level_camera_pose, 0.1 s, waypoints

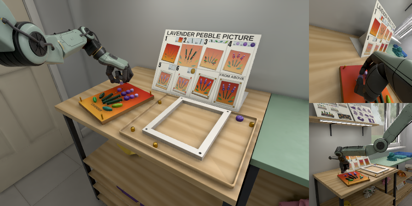R -182 365 796, 1 100 0, 100 -1 2, 4, tips 23 38 129, 25 69 131, 8 53 78, -13 50 69. Base. Camera 416, -3 52 85, 100 6 0
R455591449501600500600499502004t500500500i500500500m500500500r500500500 B500500500

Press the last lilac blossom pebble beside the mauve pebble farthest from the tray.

R454592449500600500600500503000t500504499i500496498
